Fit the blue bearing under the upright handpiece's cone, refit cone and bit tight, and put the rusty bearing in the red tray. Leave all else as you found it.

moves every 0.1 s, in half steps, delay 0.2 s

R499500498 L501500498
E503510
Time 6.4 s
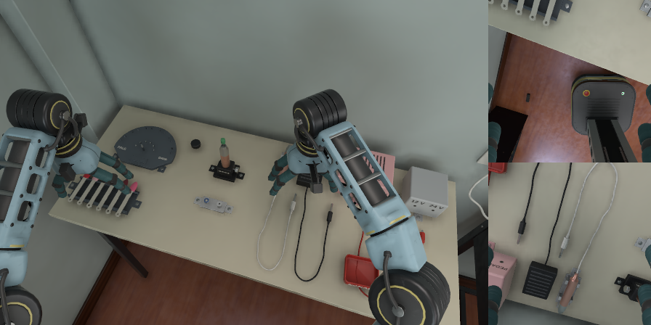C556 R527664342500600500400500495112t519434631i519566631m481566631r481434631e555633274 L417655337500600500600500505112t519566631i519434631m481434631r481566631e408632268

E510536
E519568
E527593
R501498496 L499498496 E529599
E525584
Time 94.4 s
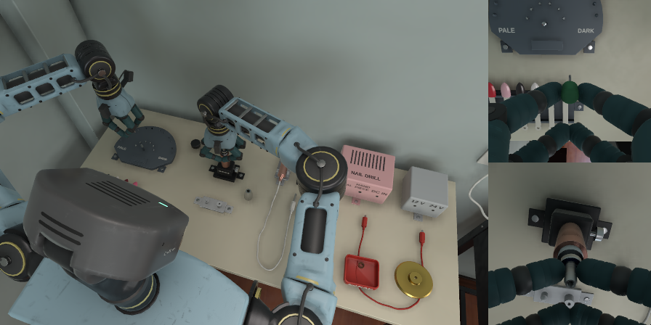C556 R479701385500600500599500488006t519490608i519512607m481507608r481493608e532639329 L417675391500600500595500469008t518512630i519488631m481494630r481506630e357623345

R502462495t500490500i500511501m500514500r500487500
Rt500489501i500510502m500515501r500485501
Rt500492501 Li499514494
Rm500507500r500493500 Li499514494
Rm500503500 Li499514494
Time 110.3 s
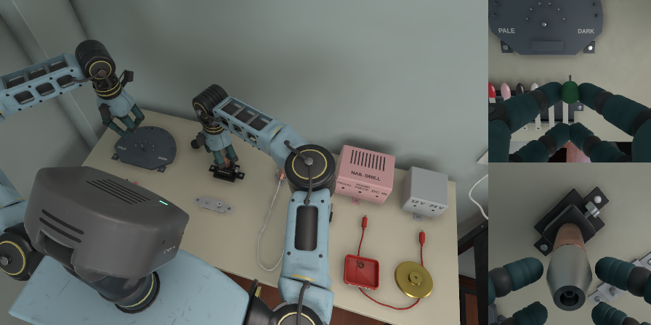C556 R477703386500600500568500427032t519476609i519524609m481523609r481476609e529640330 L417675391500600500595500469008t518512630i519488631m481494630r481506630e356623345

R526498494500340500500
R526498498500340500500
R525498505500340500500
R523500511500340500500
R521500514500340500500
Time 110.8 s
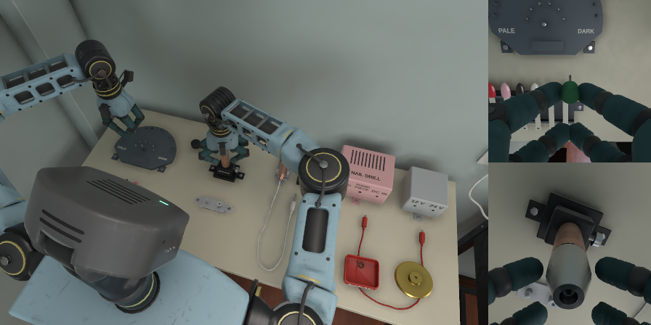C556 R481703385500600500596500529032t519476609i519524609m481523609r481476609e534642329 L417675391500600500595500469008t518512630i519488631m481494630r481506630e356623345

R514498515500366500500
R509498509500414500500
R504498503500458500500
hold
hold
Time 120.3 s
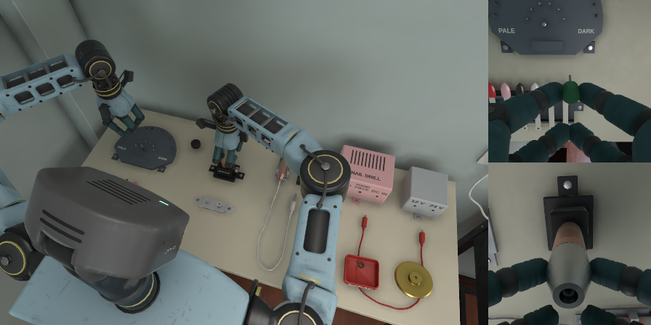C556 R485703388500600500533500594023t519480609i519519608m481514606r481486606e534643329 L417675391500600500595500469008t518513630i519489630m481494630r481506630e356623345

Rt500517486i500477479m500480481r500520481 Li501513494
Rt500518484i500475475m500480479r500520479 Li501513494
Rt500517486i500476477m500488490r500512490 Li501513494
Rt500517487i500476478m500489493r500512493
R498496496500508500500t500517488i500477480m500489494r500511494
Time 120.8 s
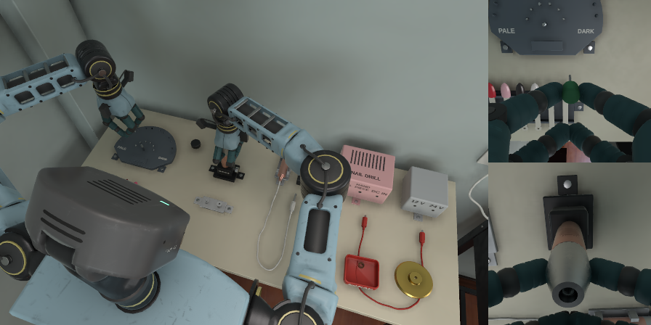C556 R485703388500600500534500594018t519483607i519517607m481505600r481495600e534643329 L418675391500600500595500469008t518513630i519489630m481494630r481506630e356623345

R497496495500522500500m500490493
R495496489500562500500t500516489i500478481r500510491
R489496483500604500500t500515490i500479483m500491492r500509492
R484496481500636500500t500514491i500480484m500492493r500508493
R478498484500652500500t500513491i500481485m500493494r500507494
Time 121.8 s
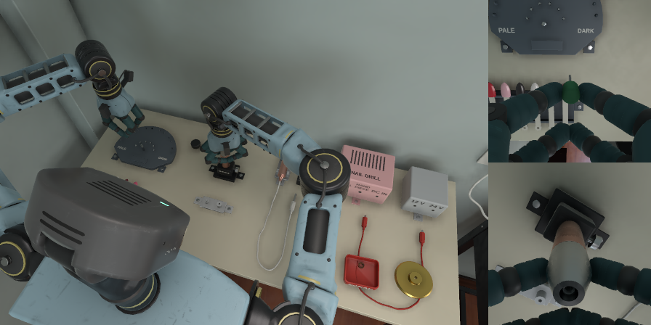C556 R480703384500600500600500501019t519482608i519517608m481505603r481495603e532640330 L417675391500600500595500469008t518513630i519489630m481494630r481506630e356623345

R481498516500660500500
R486498521502660499500
R491498522502660499500
R497498524500662500500t500511493i500483487r500505496
R504500525500662500500i500483488m500496497r500504497
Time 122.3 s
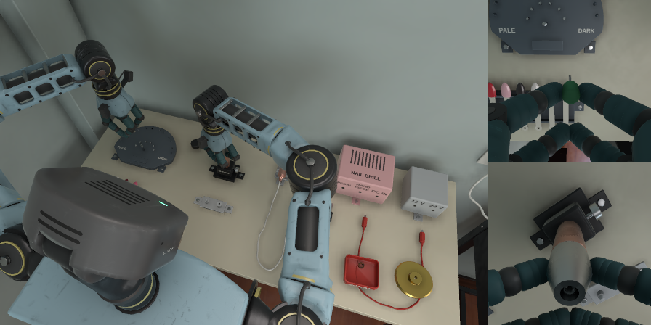C556 R475703387500600500546500411019t519483608i519518609m481505603r481495604e526640331 L417675391500600500595500469008t518513630i519489630m481494630r481506630e356623345

R509500522500660500500
R515498521502660499500
R520498517502660499500
R522498513502662499500
R526500507500660500500 Li501513495
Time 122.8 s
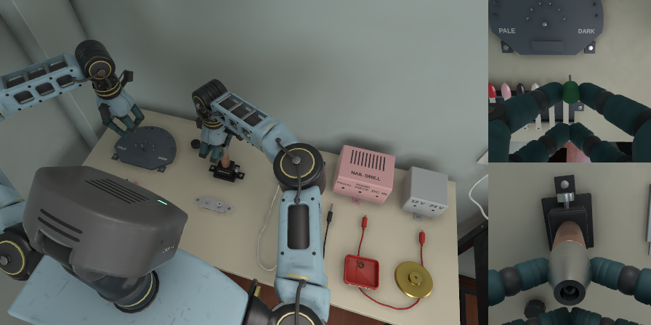C556 R476703392500600500442500419019t519483608i519518609m481506603r481494604e522640331 L417675391500600500595500469008t518513630i519489630m481494630r481506630e356623345

R528500502500660500500e504490498
R528498497500660500500e511484495
R527498491502654499500
R520498490502612499500
R512498492500564500500
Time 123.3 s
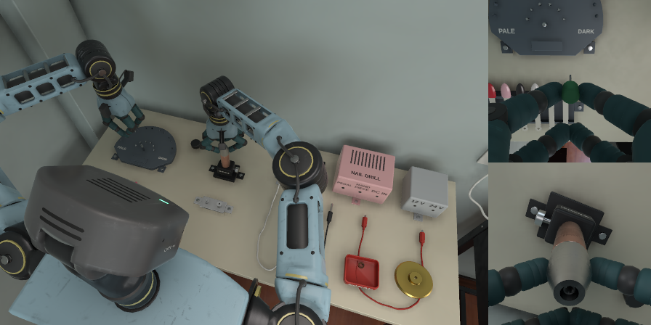C556 R481703395500600500401500515019t519483608i519518609m481506603r481494604e524637331 L417675391500600500595500469008t518512630i519488631m481494630r481506630e356623345

R505500493500528500500
R502500495
hold
hold
Rt500510494i500484488
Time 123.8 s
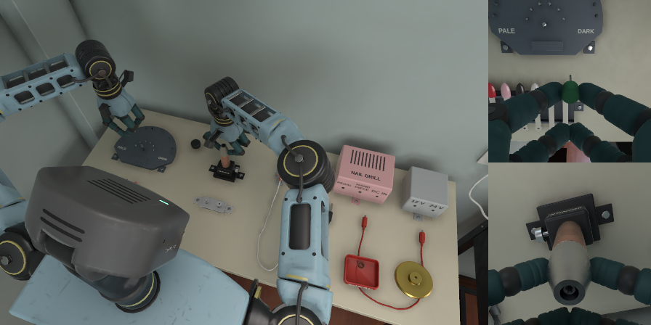C556 R483703394500600500414500551019t519483608i519518609m481506603r481494604e525636331 L417675391500600500595500469008t518512630i519488631m481494630r481506630e356623345

Rt500505497i500491494m500498498r500502498
Rt500501500i500500501m500500499r500500499
Rt500498500i500502500m500502500r500498500
Rt500496500i500504500m500504500r500496500
Rt500493500i500506500m500513502r500487502
Rt500493501i500507501m500514504r500486504
Rt500497500i500503500m500512504r500488504
Rt500501500i500500499m500507503r500493503
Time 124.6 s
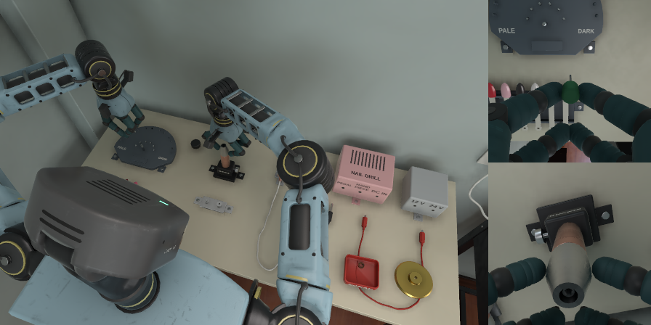C556 R482703394500600500414500551033t519475609i519524609m481516606r481484606e525636331 L417675391500600500595500469008t518512630i519488631m481494630r481506630e356623345

R501498497500498500500m500504502
R501498497500494500500i500499500r500498501
R497498499500468500500
R489498501501426502500
R483498502501390502500
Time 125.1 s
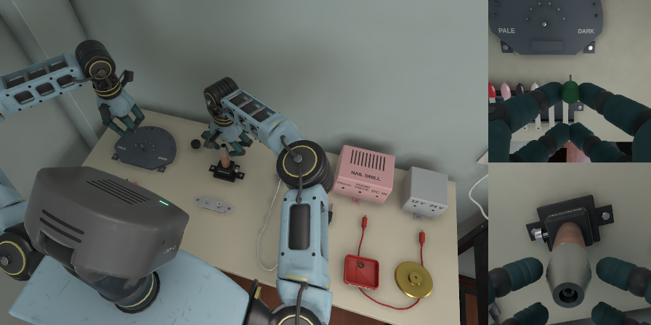C556 R482703394500600500412501547032t519476609i519524609m481523609r481477609e524636331 L417675391500600500595500469008t518512630i519488631m481494630r481506630e356623345

R479498499501368502500r500499500
R479498495500358500500
R479498490502354499500
R479500486500354500500
R482500482500354500500
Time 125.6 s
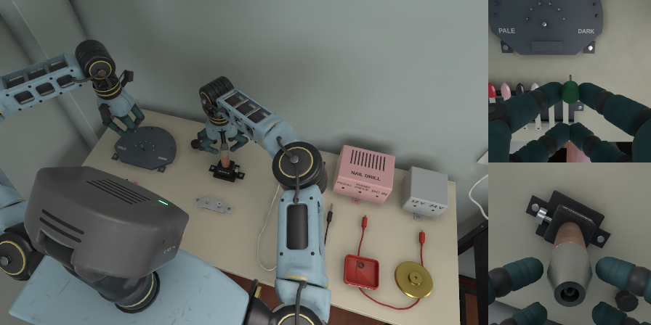C556 R478703394500600500407500464032t519476609i519524609m481523609r481476609e522639331 L417675391500600500595500469008t518512630i519488631m481494630r481506630e356623345

R487498480500354500500
R491498478500352500500
R496498475501352502500
R500500473501352502500
R504500473500354500500
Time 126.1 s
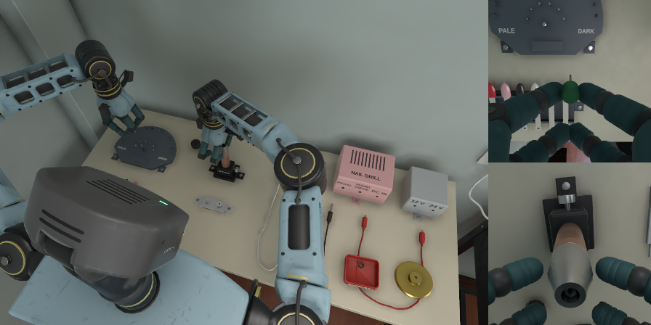C556 R475703390500600500482500402032t519476609i519524609m481523609r481476609e524640331 L417675391500600500595500469008t518512630i519488631m481494630r481506630e356623345

R507498474500354500500
R513498478500354500500
R517498480500354500500
R520498483500354500500
R523498488500354500500
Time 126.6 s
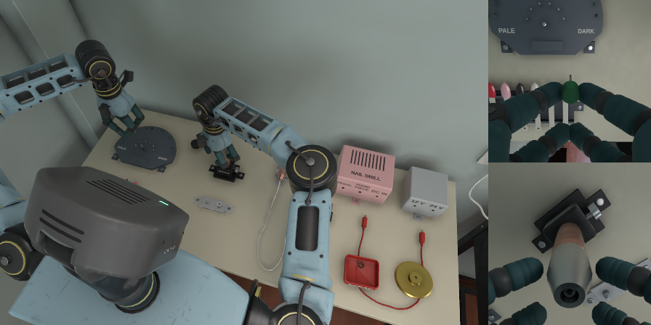C556 R477703386500600500574500433032t519476609i519524609m481523609r481476609e529640330 L417675391500600500595500469008t518512630i519488631m481494630r481506630e356623345

R525500492500354500500
R525500496500352500500
R523500502500352500500
R523498506500352500500
R521498510500354500500
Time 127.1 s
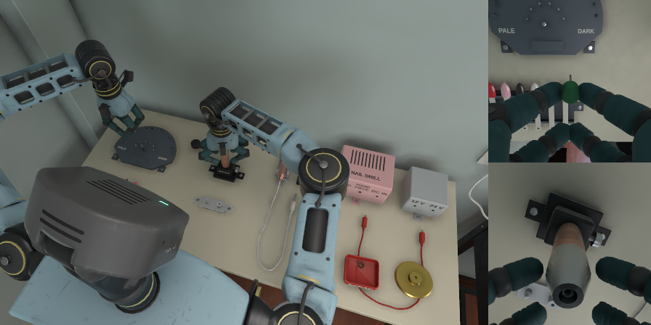C556 R481703385500600500596500527032t519476609i519524609m481523609r481476609e534642329 L417675391500600500595500469008t518512630i519488631m481494630r481506630e356623345

R518498513500354500500
R514500513500378500500
R507500510500420500500
hold
R502498499
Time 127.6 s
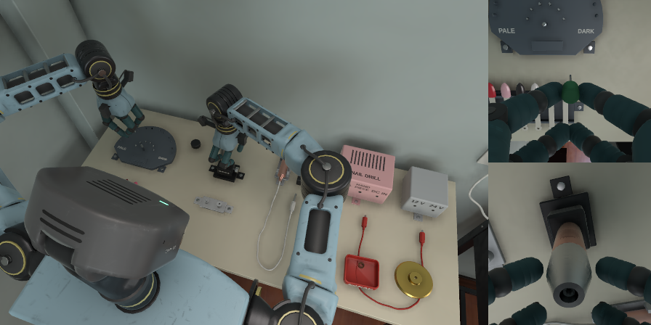C556 R484703388500600500539500592032t519476609i519524609m481523609r481476609e534643329 L417675391500600500595500469008t518512630i519488631m481494630r481506630e356623345

hold
hold
Rt500506500i500494500m500494500r500506500
Rt500506499i500495499m500496499r500505499
Rt500509494i500487492m500487492r500513492
Rt500500499i500495500m500495500r500505500
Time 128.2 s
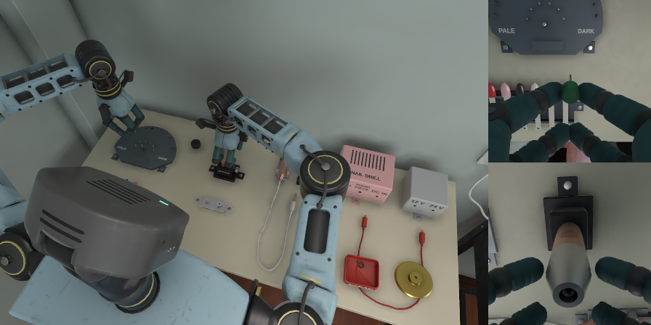C556 R484703388500600500533500594027t519479609i519522609m481521609r481478609e534643329 L417675391500600500595500469008t518512630i519488631m481494630r481506630e356623345

Rt500499501i500501501m500497502r500503502
Rm500499504r500501504
Rt500505498i500493496m500495498r500505498
Rt500512491i500481486m500485487r500515487
Rt500517485i500475476m500479478r500521478
